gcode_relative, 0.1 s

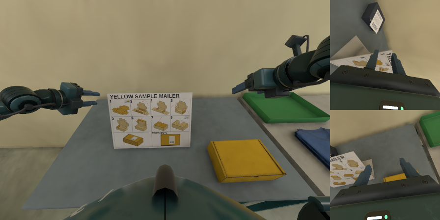R 441 -291 361, 67 -1 -75, -1 -100 1, 80. L 510 316 274, 75 -37 -54, 37 -44 82, 36. Base. Head 0 43. Camera 112 0 573, 73 0 -68, 0 -100 0

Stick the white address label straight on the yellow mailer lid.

T2 G91 G1 X14.5 Y2.4 Z-18.0 A-4.5 B0.7 C0.6 S32.4
